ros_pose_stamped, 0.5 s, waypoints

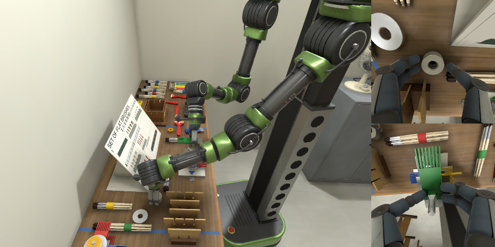R 428 37 180, 0 0 -100, -21 -98 0, 25, tips 0 -21 128, 12 21 130, -12 21 130. L 618 192 30, 0 0 -100, -28 -96 0, 53, tips 0 35 145, 12 -34 146, -12 -35 146. Base. Camera 642 749 808, -19 -79 -59, -98 21 4
right_pose: {position: {x: 0.4281, y: 0.0370, z: 0.1800}, orientation: {x: 0.994, y: -0.108, z: 0.000, w: 0.001}}
right_gripper: {position: 0.0252}
right_thumb: {thumb_x: 0.0000, thumb_y: -0.0210, thumb_z: 0.1282}
right_index: {index_x: 0.0115, index_y: 0.0212, index_z: 0.1301}
right_middle: {middle_x: -0.0115, middle_y: 0.0213, middle_z: 0.1300}
left_pose: {position: {x: 0.6179, y: 0.1920, z: 0.0302}, orientation: {x: 0.990, y: -0.141, z: -0.002, w: 0.000}}
left_gripper: {position: 0.0526}
left_thumb: {thumb_x: 0.0000, thumb_y: 0.0352, thumb_z: 0.1450}
left_index: {index_x: 0.0115, index_y: -0.0341, index_z: 0.1462}
left_middle: {middle_x: -0.0115, middle_y: -0.0348, middle_z: 0.1463}
base: {forward: 0.0000, left: 0.0000, turn_left: 0.000}

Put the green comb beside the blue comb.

right_pose: {position: {x: 0.4258, y: 0.0312, z: 0.2657}, orientation: {x: 0.997, y: -0.081, z: 0.003, w: 0.013}}
right_gripper: {position: 0.0102}
right_thumb: {thumb_x: 0.0000, thumb_y: -0.0071, thumb_z: 0.1203}
right_index: {index_x: 0.0115, index_y: 0.0102, index_z: 0.1251}
right_middle: {middle_x: -0.0115, middle_y: 0.0102, middle_z: 0.1250}
left_pose: {position: {x: 0.6176, y: 0.1917, z: 0.0305}, orientation: {x: 0.990, y: -0.141, z: -0.002, w: 0.000}}
left_gripper: {position: 0.0528}
left_thumb: {thumb_x: 0.0000, thumb_y: 0.0347, thumb_z: 0.1450}
left_index: {index_x: 0.0115, index_y: -0.0336, index_z: 0.1462}
left_middle: {middle_x: -0.0115, middle_y: -0.0352, middle_z: 0.1463}
base: {forward: -0.0001, left: 0.0000, turn_left: 0.000}
